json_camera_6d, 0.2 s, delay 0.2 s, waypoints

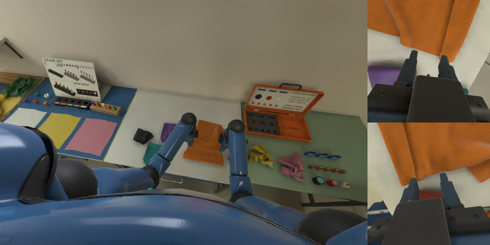R 230 145 843, -10 55 83, 17 -81 56, 42. L 46 117 861, 9 58 81, -18 81 -56, 42. Base. Head 10 58. Camera 1688, 0 -53 -85
{"right": {"position": [0.230, 0.145, 0.843], "rotation": [-0.981, -0.192, 0.014, 0.167, -0.813, 0.557], "gripper": 0.042}, "left": {"position": [0.046, 0.117, 0.861], "rotation": [0.979, 0.099, -0.177, -0.183, 0.809, -0.558], "gripper": 0.042}, "base": [0.000, 0.000, 0.000], "head": [0.174, 1.013]}

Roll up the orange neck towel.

{"right": {"position": [0.270, 0.125, 0.831], "rotation": [-0.977, -0.208, -0.045, 0.168, -0.882, 0.440], "gripper": 0.042}, "left": {"position": [0.026, 0.089, 0.855], "rotation": [0.974, 0.090, -0.207, -0.184, 0.848, -0.498], "gripper": 0.042}, "base": [0.000, -0.001, 0.000], "head": [0.176, 1.013]}
